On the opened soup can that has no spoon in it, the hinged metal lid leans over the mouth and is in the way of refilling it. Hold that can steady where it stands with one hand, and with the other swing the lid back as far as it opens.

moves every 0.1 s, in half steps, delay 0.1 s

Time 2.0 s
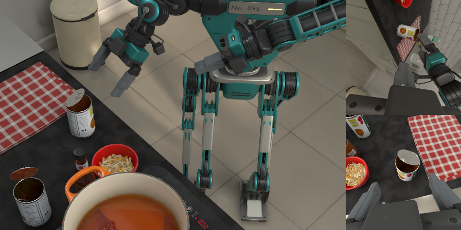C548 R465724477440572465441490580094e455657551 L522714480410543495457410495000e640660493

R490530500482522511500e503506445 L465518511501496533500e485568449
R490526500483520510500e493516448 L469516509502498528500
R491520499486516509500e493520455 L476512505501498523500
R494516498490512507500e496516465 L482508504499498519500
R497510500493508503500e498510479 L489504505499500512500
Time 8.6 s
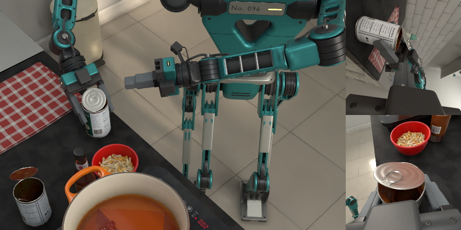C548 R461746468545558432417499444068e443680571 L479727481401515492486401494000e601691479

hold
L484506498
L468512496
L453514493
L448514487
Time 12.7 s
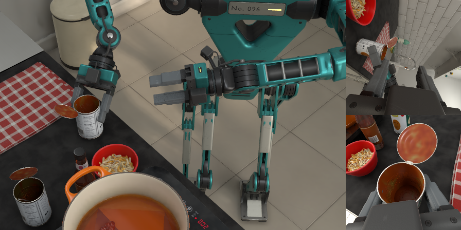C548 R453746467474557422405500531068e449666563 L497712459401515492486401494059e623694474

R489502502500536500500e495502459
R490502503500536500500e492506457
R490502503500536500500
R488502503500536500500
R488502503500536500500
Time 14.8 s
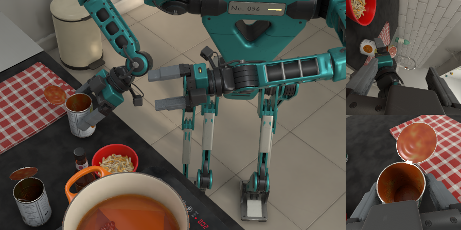C548 R446746470424558471464499593091e448672531 L497712459401515492486401494094e623694474

hold
R503498500
R515488506
R531476512
R549460518
R558446522
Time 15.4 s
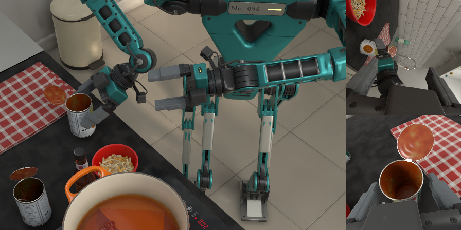C548 R450743471424558471464500593094e449670531 L497712459401515492486401494094e623694474

R552432520
R543424516
R537420514
R533420512
R527434510
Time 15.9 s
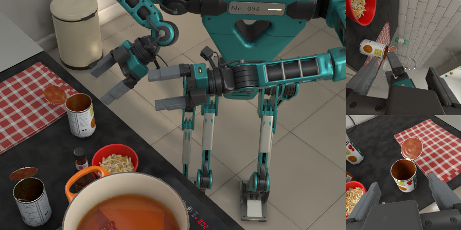C548 R463724476424558471464500593094e455660536 L497712459401515492486401494094e623695474

R519454509
R509478504
R503494500
hold
hold
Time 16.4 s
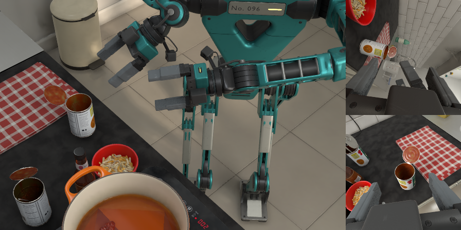C548 R468713478424558471464499593094e458656540 L497712459401515492486401494094e623694474

hold
hold
hold
hold
hold
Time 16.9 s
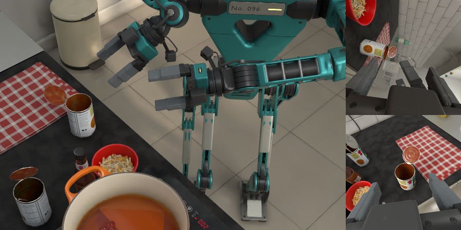C548 R468714478424558471464499593094e458656540 L497712459401515492486401494094e624694474

hold
hold
hold
hold
hold
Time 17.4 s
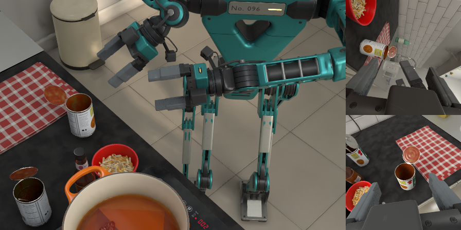C548 R468714478424558471464499593094e458656540 L497712459401515492486401494094e624694474

done
